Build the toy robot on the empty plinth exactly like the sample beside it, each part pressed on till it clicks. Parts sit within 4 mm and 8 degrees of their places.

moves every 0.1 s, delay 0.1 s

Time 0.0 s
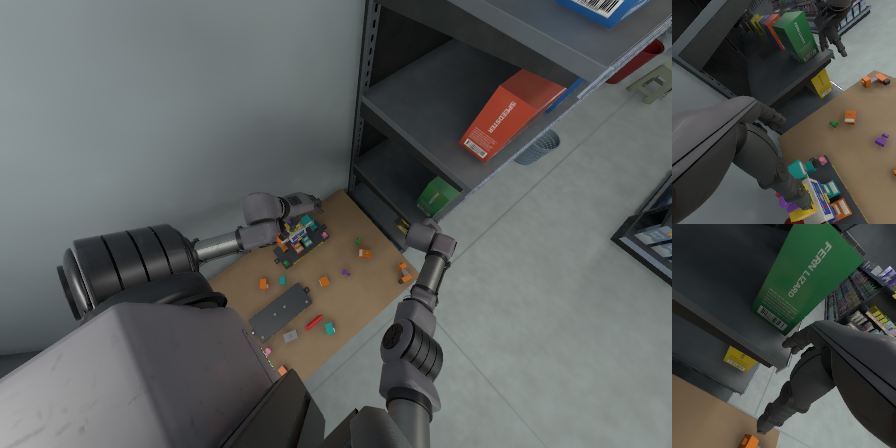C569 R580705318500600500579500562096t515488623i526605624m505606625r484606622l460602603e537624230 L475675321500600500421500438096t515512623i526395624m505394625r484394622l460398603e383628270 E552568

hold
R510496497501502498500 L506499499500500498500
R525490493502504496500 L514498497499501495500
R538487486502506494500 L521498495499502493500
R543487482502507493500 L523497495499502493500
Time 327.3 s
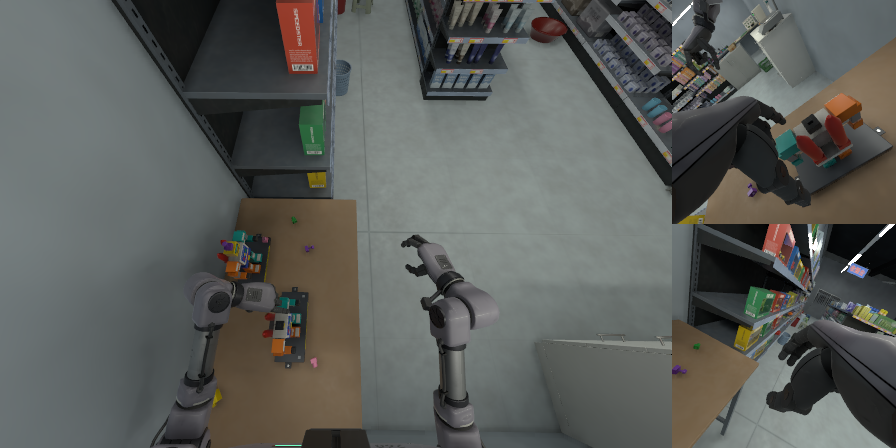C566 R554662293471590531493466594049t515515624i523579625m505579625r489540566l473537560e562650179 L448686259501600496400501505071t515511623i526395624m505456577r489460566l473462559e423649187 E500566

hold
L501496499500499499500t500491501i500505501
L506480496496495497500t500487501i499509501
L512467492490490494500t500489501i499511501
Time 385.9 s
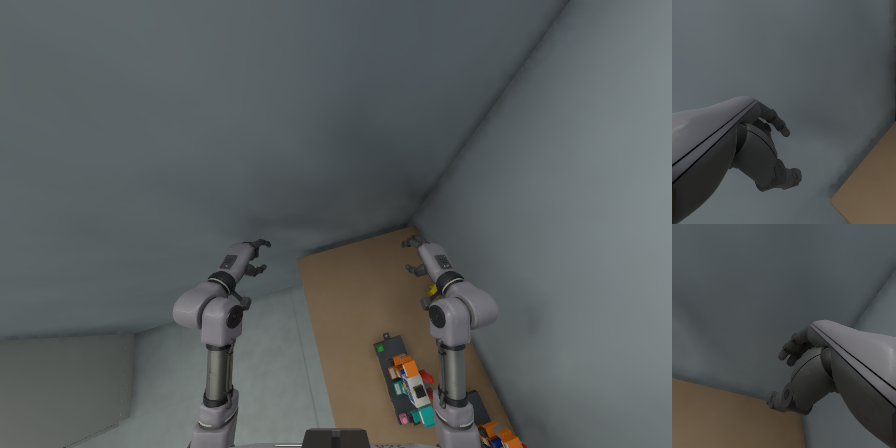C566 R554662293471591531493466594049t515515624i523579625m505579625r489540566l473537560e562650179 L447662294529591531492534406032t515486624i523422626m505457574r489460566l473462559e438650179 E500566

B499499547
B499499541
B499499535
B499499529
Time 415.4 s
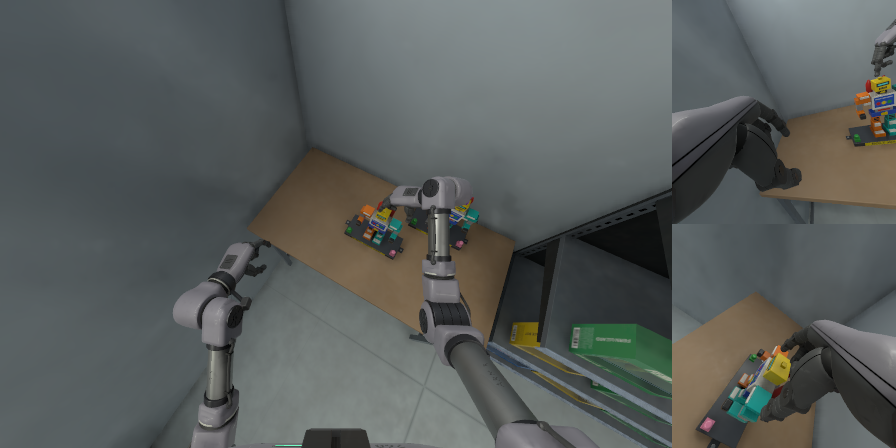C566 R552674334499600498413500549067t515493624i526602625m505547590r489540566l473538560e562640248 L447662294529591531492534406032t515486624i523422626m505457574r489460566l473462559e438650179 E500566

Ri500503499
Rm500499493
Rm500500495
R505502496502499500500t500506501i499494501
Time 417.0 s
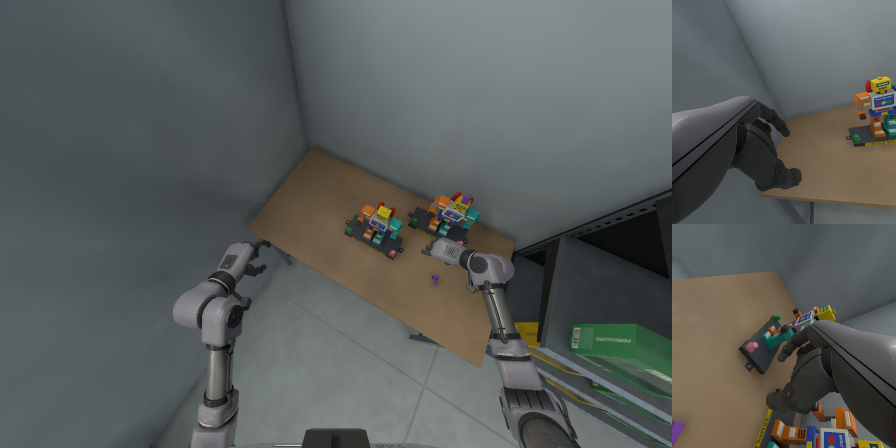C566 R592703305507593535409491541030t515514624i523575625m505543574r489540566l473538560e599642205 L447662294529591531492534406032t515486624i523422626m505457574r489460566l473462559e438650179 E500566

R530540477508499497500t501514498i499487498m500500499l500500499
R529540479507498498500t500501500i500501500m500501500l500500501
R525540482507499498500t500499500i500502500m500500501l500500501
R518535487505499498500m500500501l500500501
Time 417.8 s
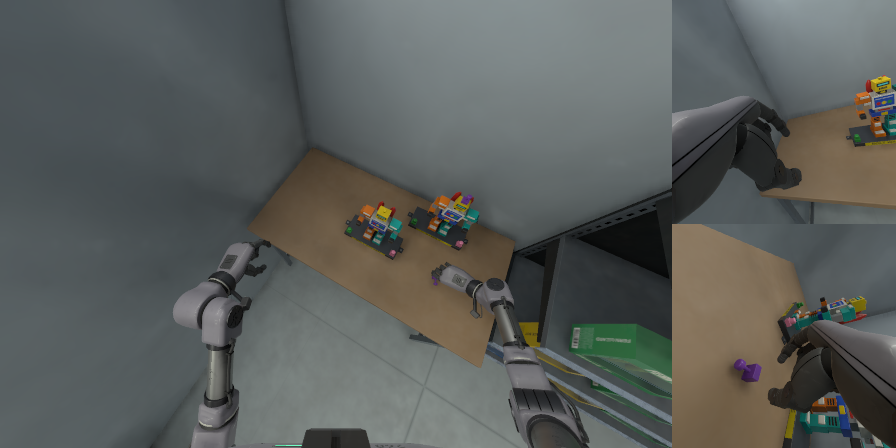C566 R608730294510586550408490537024t515520624i523573625m505544575r489540566l473538560e602640204 L447662294529591531492534406032t515486624i523422626m505457574r489460566l473462559e438650179 E500566

R499500500
hold
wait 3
R499513496
R498525493500499500500t500501500
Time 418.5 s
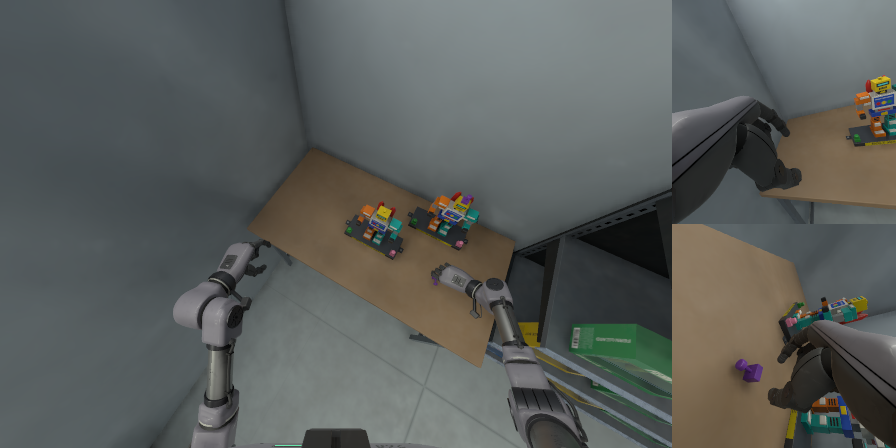C566 R608730294510586549408490537024t515520624i523573625m505544575r489540566l473538559e602640205 L447662294529591531492534406032t515486624i523422626m505457574r489460566l473462559e438650179 E500566

R497528494t500505500i500497500
R498520498
R500511500t500504500i500497500
Rt500503500i500497500
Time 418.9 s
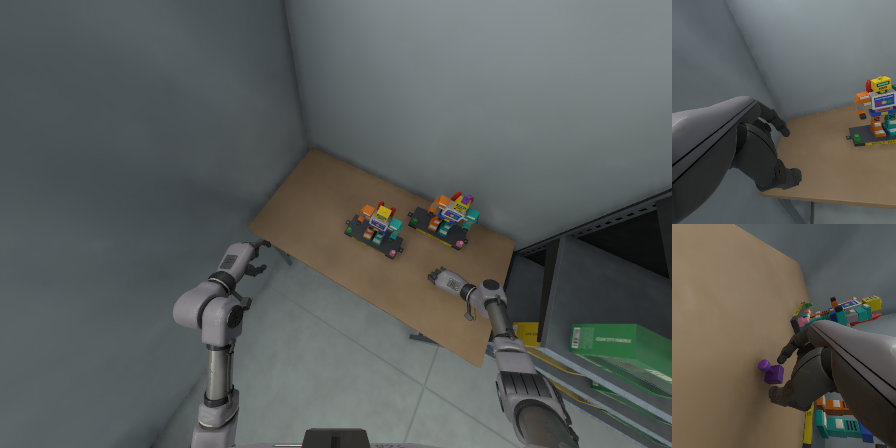C566 R607740292510586550407489536018t515524624i523570625m505544575r489540566l473538559e598642213 L447662294529591531492534406032t515486624i523422626m505457574r489460566l473462559e438650179 E500566

Rt500503500i500497500
R500500500t500503500i500497500
Rt500504500i500497500
Ri500497500
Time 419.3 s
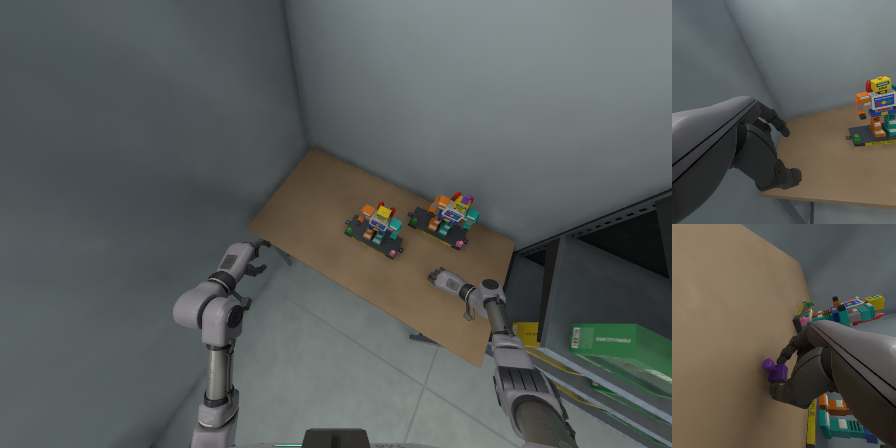C566 R607740292510586549407490536014t515527624i522567625m505544575r489540566l473538559e598642214 L447662294529591531492534406032t515486624i523422626m505457574r489460566l473462559e438650179 E500566

Rt500504500i500497500
Rt500501500i500499500
Rt501504499i500497499m500500499
R500498500t501509497i499491497m500500497r500500497l500500498
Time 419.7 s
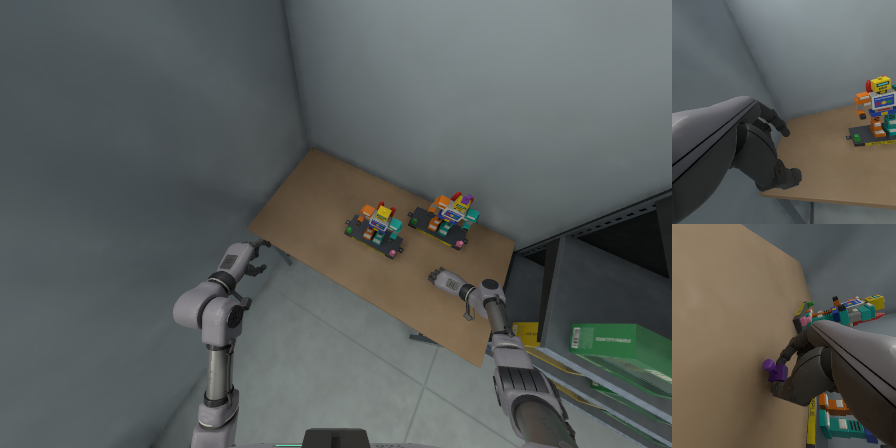C566 R607740292510586549407490536010t515529624i522565625m505544575r489540566l473538559e598642214 L447662294529591531492534406032t515486624i523422626m505457574r489460566l473462559e438650179 E500566

R500488500t501513496i499487496
R498476501499502502500m500500497r500500497l500500497
R491463507496507508500t502512497m500500497r500500497
R483456515494512514500m500500497l500500498
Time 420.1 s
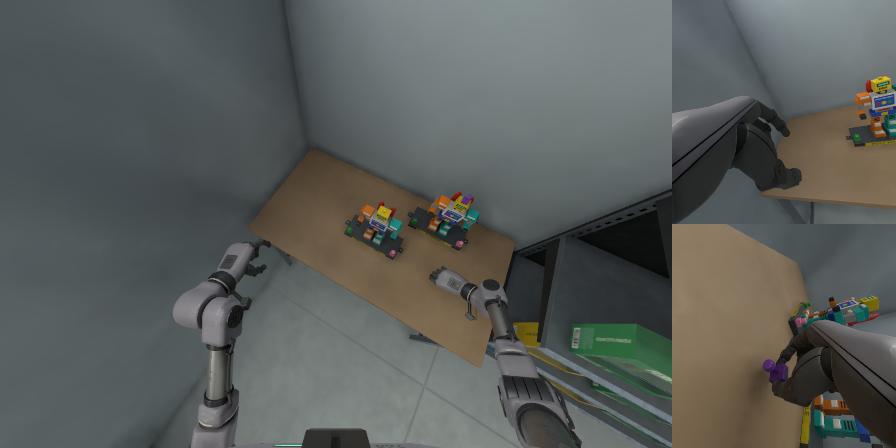C566 R607733292509587548408488539008t514531624i522564625m505544571r489540562l473538557e601641205 L447662294529591531492534406032t515486624i523422626m505457574r489460566l473462559e438650179 E500566

R477455521492516518500m500500497r500500497l500500498
R474457523491519521500m500500497r500501497l500500498
R473460524490520523500
R472462525490521523500m500500497r500501498l500501498
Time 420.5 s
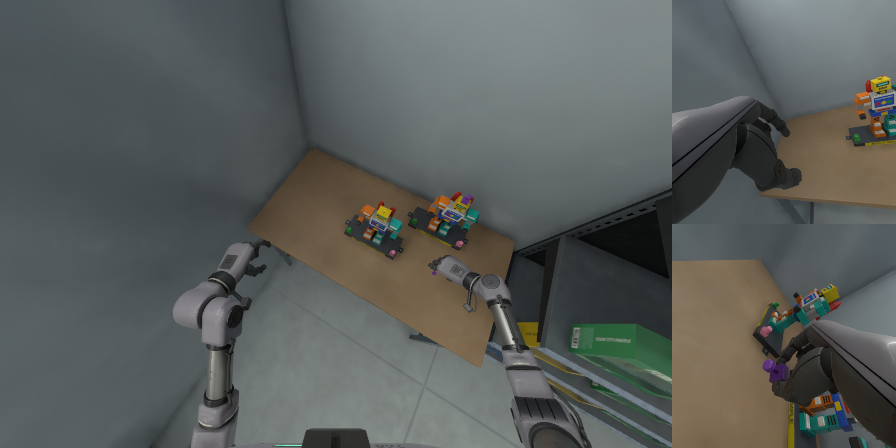C566 R598718299498592538422474557008t514531624i522564625m505544568r489540559l473538554e602640200 L447662294529591531492534406032t515486624i523422626m505457574r489460566l473462559e438650179 E500566

R473464525490520523500
R473466523491520523500i499488496m500500497r500501498l500501498
R474467523490520523500
R473469523490520522500
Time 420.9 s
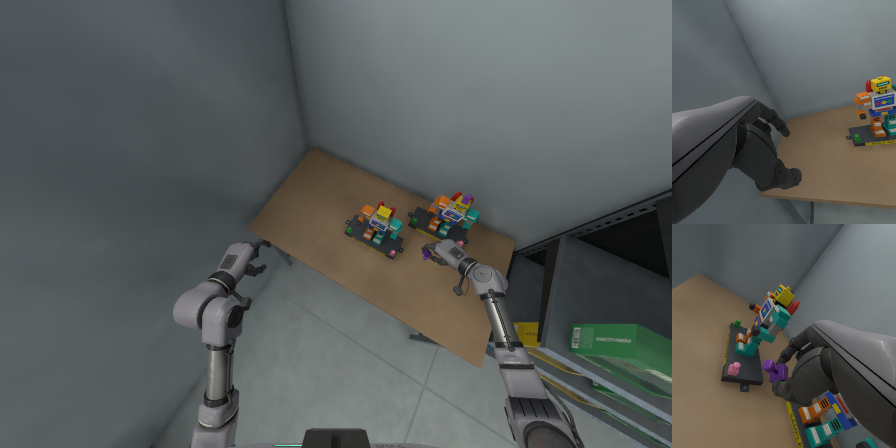C566 R585700310474592528457463582008t514531624i522564625m505544564r488542556l473539552e598643201 L447662294529591531492534406032t515486624i523422626m505457574r489460566l473462559e438650179 E500566

R473470524490521523500m500501499r500501499l500501499
R473472523490521522500
R473474522490520523500
R472475523490520523500
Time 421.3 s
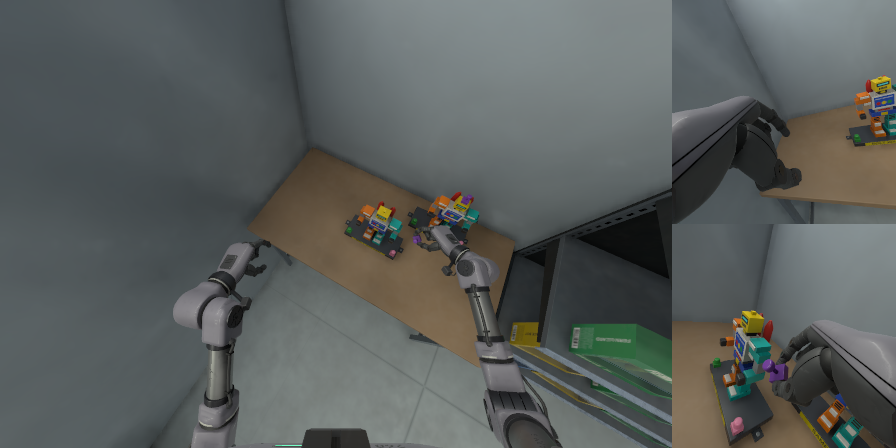C566 R573688320453584526495468595008t514531624i522564625m505545563r488543555l472540551e587647205 L447662294529591531492534406032t515486624i523422626m505457574r489460566l473462559e438650179 E500566

R473477522490520522500
R473478522490520522500
R472480522490521523500t504512496l500501500
R472481522490521522500
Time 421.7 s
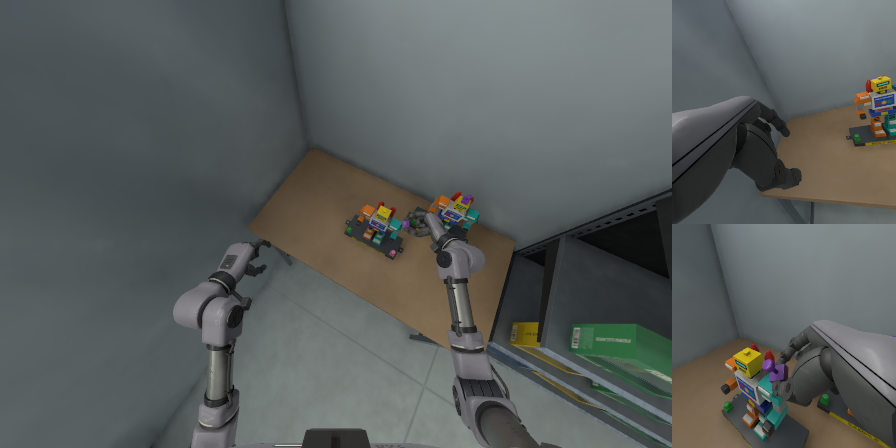C566 R561678329436570531530486594008t514531624i522564625m505545563r488543555l472540551e572651211 L447662294529591531492534406032t515486624i523422626m505457574r489460566l473462559e438650179 E500566

R472485521490520522500
R473488521491519521500
R479500516493515516500
R487511509495509510500
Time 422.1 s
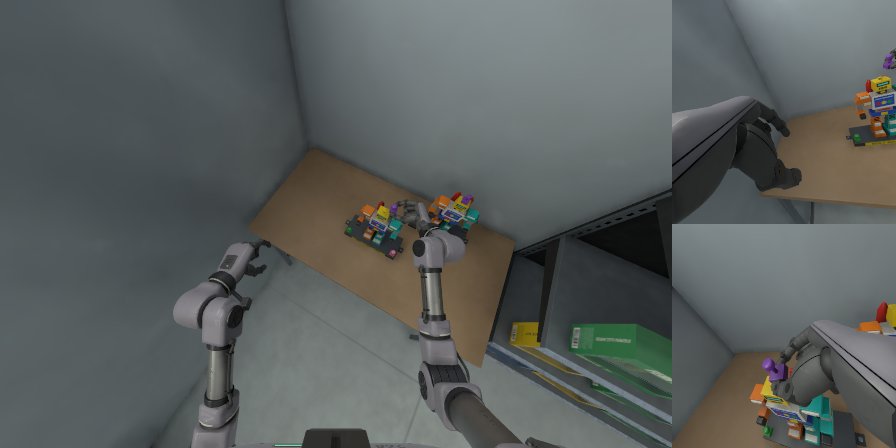C566 R551672337427555541553509584008t515531624i522564625m505545563r488543555l472541551e559652216 L447662294529591531492534406032t515486624i523422626m505457574r489460566l473462559e438650179 E500566

R494514504498504505500
R499511501
R500506500500501500500
hold
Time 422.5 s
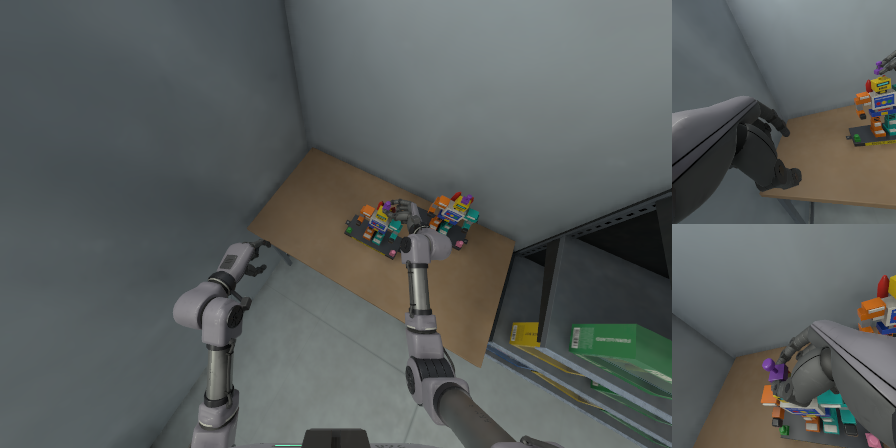C566 R547676340426550544559517579008t515531624i522564625m505545563r488543555l472541551e554652218 L447662294529591531492534406032t515486624i523422626m505457574r489460566l473462559e438650179 E500566

hold
hold
hold
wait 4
R499503499
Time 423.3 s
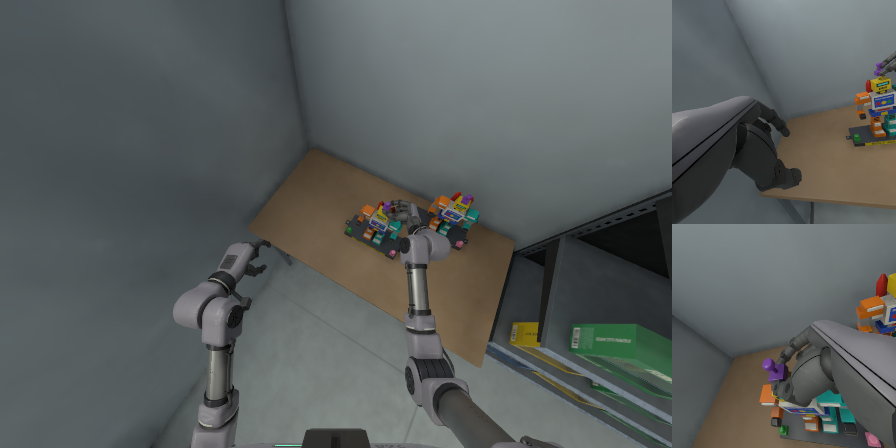C566 R547676340426550545559518578008t515531624i522564625m505545563r488543555l472541551e553652218 L447662294529591531492534406032t515486624i523422626m505457574r489460566l473462559e438650179 E500566

R498505497500501501500
R498505497
R499503499
R500503501
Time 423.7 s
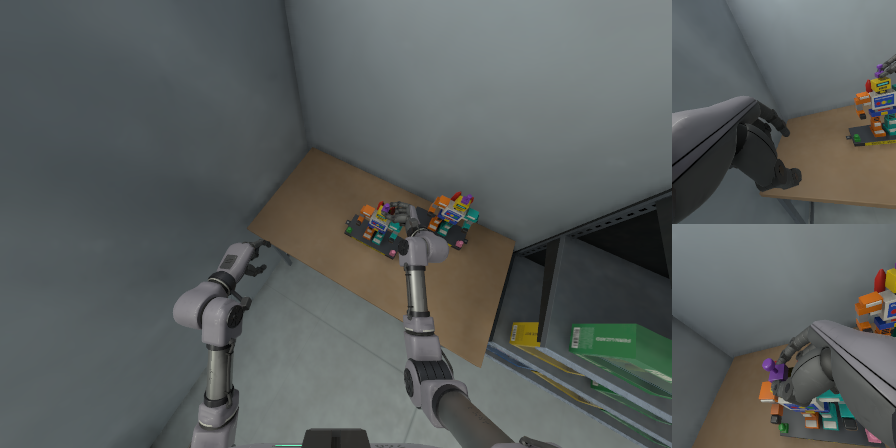C566 R546678339426549546560518578008t515531624i522564625m505545563r488543555l472541551e553652217 L447662294529591531492534406032t515486624i523422626m505457574r489460566l473462559e438650179 E500566

R500503501
R500504500t502512497
R500503500
R500503500
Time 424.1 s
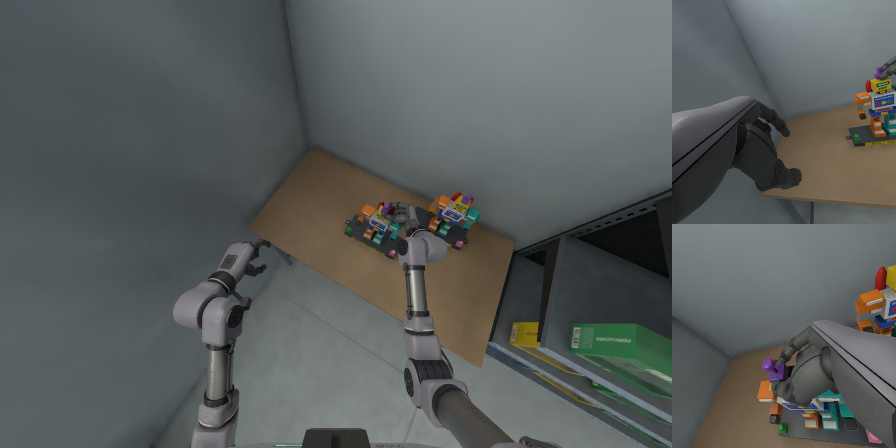C566 R546680339426549545560518578008t515531624i522564625m505545563r488543555l472541551e553652217 L447662294529591531492534406032t515486624i523422626m505457574r489460566l473462559e438650179 E500566

hold
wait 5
Rt501506498i499494498
Rt500500499i500499500
R500501500t500499500i500501500
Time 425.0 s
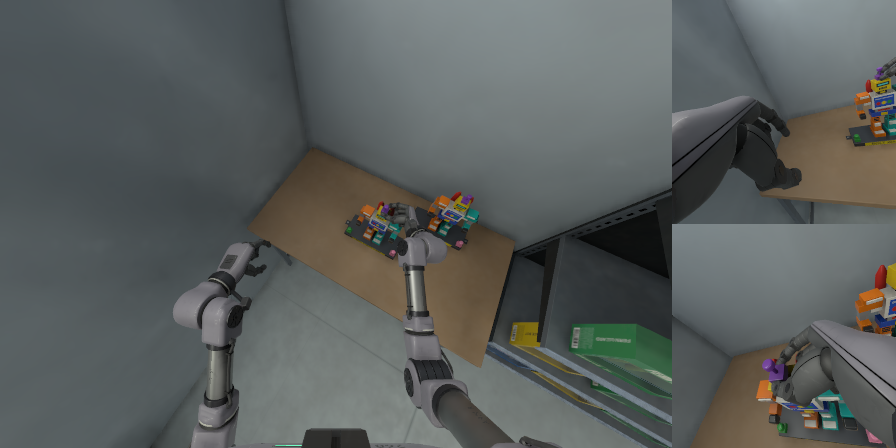C566 R546680339426549546560518578010t515530624i522564625m505545563r488543555l472541551e553652217 L447662294529591531492534406032t515486624i523422626m505457574r489460566l473462559e438650179 E500566

hold
Rt500499500i500501500
Ri500501500
Rt500498500i500503500
Ri500502500
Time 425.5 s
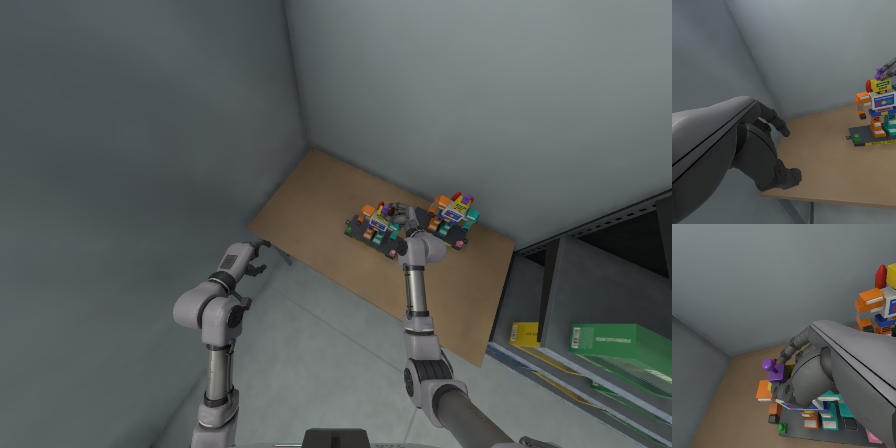C566 R546680339426549546560518578013t515528624i522567625m505545563r488543555l472541551e553652217 L447662294529591531492534406032t515486624i523422626m505457574r489460566l473462559e438650179 E500566

R500494500t500495500i500504500m500499504r500498504l500499503
R500484500t500494500m500499506r500497506l501498505
R498475497m500500506r500498508l501498506
R495472492t500498501m500500506l500498505
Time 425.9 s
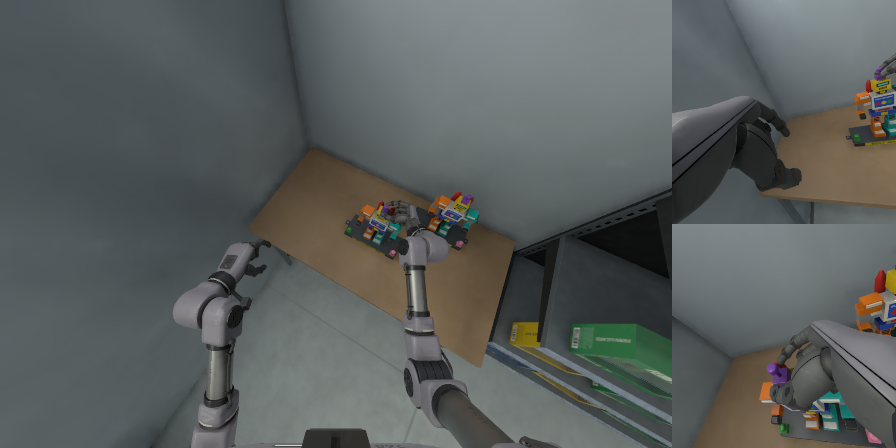C566 R546675339426550546560518578020t515522624i523571625m505544568r489540561l473538556e552652217 L447662294529591531492534406032t515486624i523422626m505457574r489460566l473462559e438650179 E500566

R493476488m500500506r500500504
R492485486l500500502
R494493489r500500502
Rl500500501
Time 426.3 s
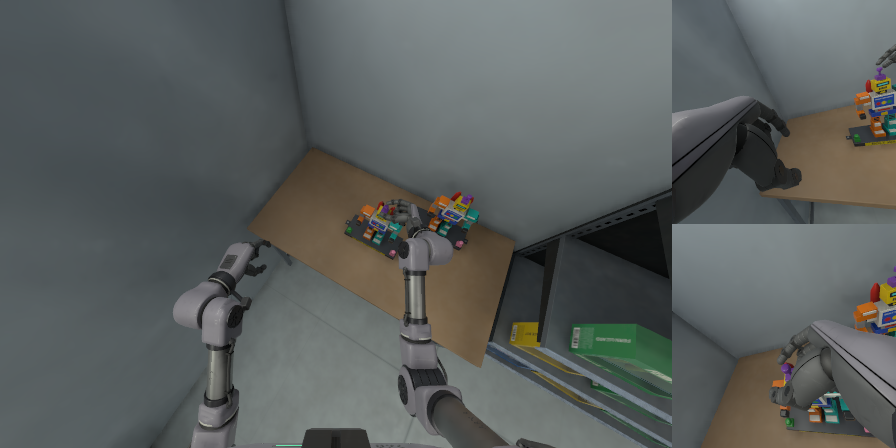C566 R543667334426550546560518578020t514522625i523571625m505544574r489540565l473538559e548652213 L447662294529591531492534406032t515486624i523422626m505457574r489460566l473462559e438650179 E500566

hold
hold
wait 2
R500504500
R499508500
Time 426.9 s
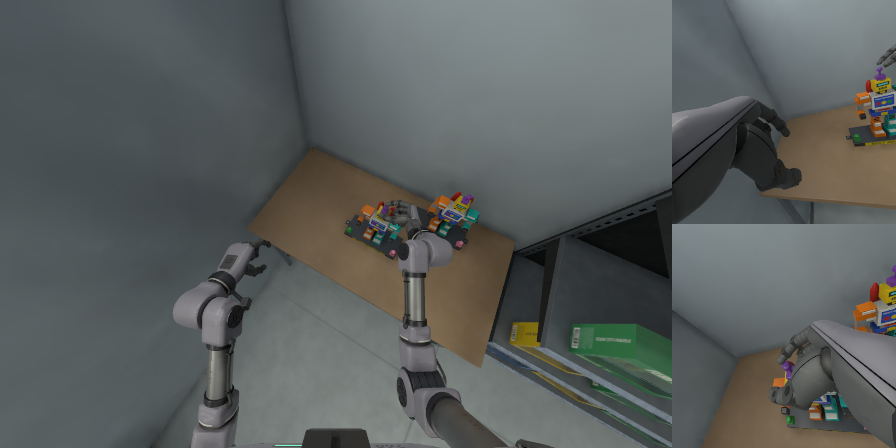C566 R543667334426549546560518578020t514522625i523571625m505544574r489540566l473538559e548652213 L447662294529591531492534406032t515486624i523422626m505457574r489460566l473462559e438650179 E500566

R499511500
R499510499499500500500
R500510498498499500500i500501501
R500514496496499500500
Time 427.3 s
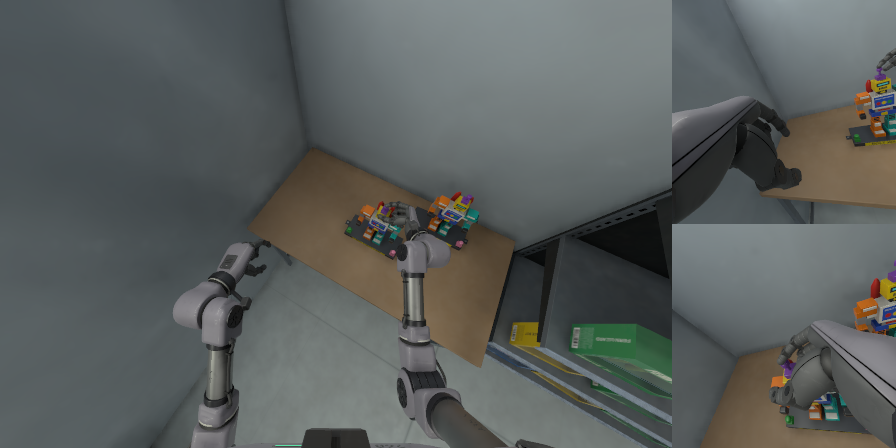C566 R543670334426549546560518578019t514522625i522569625m505544574r489540566l473538559e549652212 L447662294529591531492534406032t515486624i523422626m505457574r489460566l473462559e438650179 E500566

R499517495495500500500i500504502
R498521493493500500500i501507502
R497524492i501510502
R498526491492499500500i501513502
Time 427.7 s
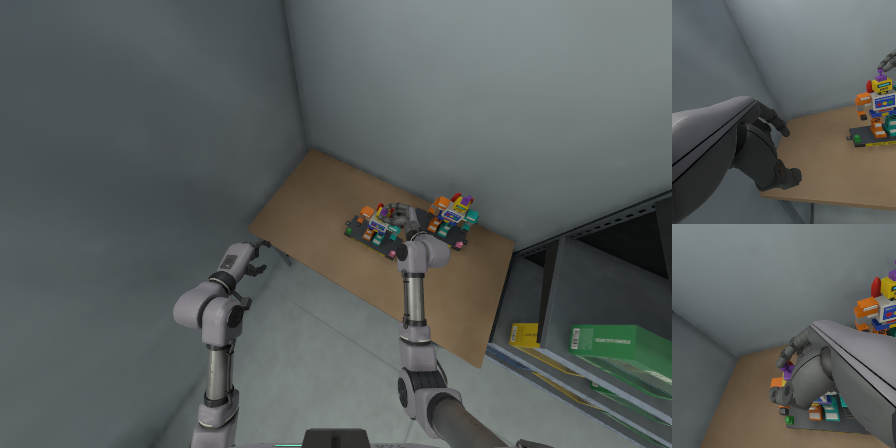C566 R543671334426549545560519578017t514522625i522563624m505544574r489540566l473538559e549653212 L447662294529591531492535406032t515486624i523422626m505457574r489460566l473462559e438650179 E500566

R497527489i501515503
R497526489i502519504
R497519490495499499500i502521504
R498511493497499499500i502524504
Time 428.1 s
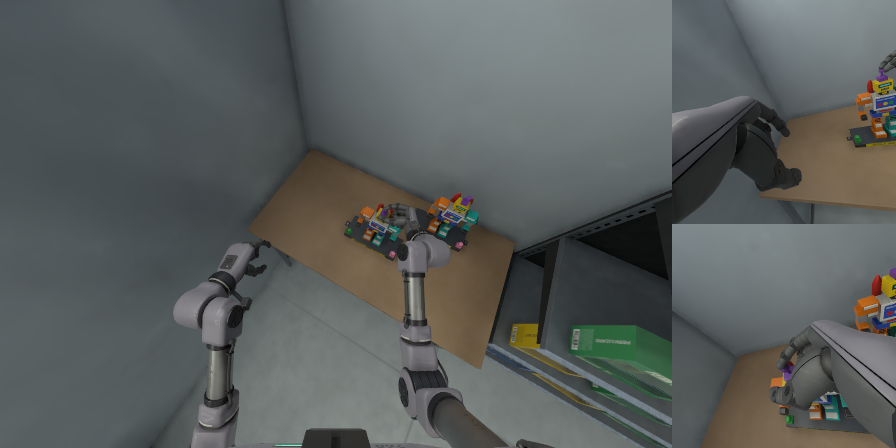C566 R543671335425549545560520578015t515522625i522561623m505544574r489540566l473538559e549653212 L447663294529590531492535407032t515486624i523422626m505457574r489460566l473462559e438650179 E500566

R498504495498500499500i502523504
R499497498499500499500i502519502
R500493499
R502490500i501506500
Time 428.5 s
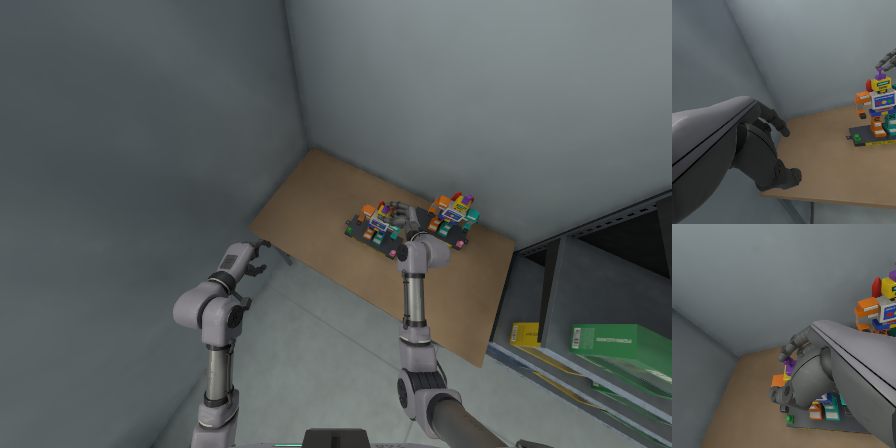C566 R543670334426549545559518578025t515522625i523580627m505544574r489540566l473538559e549652212 L447662294529591531492534406032t515486624i523422626m505457574r489460566l473462559e438650179 E500566

R501492500500501500500i499491500
R500497500i499486499
Ri499487499
hold
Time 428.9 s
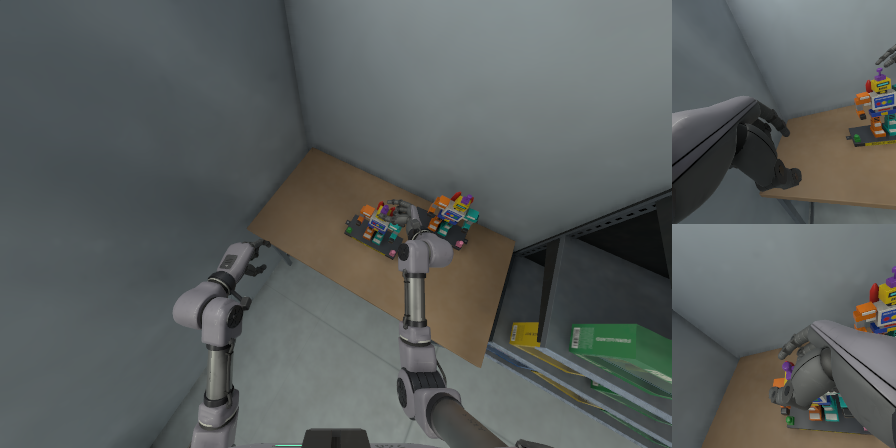C566 R543667334426549546560518578023t514522625i523576626m505544574r489540566l473538559e548652213 L447662294529591531492534406032t515486624i523422626m505457574r489460566l473462559e438650179 E500566

hold
hold
hold
R503486487502494492500t500499500
